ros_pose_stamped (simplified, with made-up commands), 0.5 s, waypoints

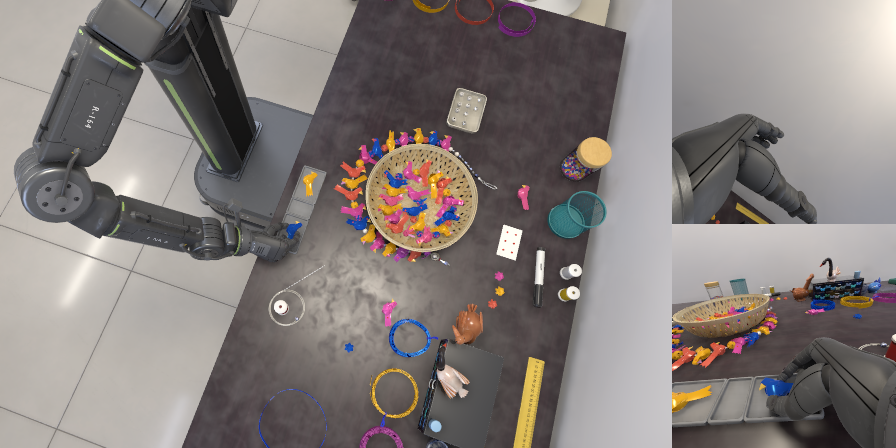R 285 -351 768, 23 68 -69, 94 -33 -1, 10, tips 13 22 105, 13 53 106, 5 37 57, -8 35 51, -17 34 47. L 479 -66 1325, 33 -94 12, -94 -33 4, 81, tips 13 10 103, 18 -89 104, 3 -89 105, -11 -90 102, -24 -88 86. Camera 463 -578 1756, -8 27 -96, 95 32 1
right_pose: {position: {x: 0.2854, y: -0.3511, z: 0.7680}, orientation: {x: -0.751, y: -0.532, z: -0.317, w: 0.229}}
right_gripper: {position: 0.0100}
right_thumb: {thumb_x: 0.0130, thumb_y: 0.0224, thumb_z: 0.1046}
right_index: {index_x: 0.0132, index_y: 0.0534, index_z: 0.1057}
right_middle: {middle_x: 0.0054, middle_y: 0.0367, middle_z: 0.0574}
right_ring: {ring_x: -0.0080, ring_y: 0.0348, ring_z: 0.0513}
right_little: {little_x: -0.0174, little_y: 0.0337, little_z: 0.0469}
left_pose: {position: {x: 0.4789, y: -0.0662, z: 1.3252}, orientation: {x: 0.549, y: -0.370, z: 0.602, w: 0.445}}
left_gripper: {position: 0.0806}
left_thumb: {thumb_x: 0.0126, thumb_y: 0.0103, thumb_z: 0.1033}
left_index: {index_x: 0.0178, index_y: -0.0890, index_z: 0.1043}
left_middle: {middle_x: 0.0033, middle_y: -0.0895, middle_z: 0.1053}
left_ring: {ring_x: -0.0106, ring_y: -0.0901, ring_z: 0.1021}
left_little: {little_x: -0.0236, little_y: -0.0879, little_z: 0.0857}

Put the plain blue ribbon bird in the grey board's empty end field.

right_pose: {position: {x: 0.2844, y: -0.3501, z: 0.7671}, orientation: {x: -0.750, y: -0.534, z: -0.316, w: 0.227}}
right_gripper: {position: 0.0000}
right_thumb: {thumb_x: 0.0140, thumb_y: 0.0265, thumb_z: 0.1036}
right_index: {index_x: 0.0132, index_y: 0.0504, index_z: 0.1047}
right_middle: {middle_x: 0.0054, middle_y: 0.0366, middle_z: 0.0572}
right_ring: {ring_x: -0.0081, ring_y: 0.0349, ring_z: 0.0510}
right_little: {little_x: -0.0174, little_y: 0.0337, little_z: 0.0459}
left_pose: {position: {x: 0.4777, y: -0.0653, z: 1.3256}, orientation: {x: 0.549, y: -0.370, z: 0.603, w: 0.445}}
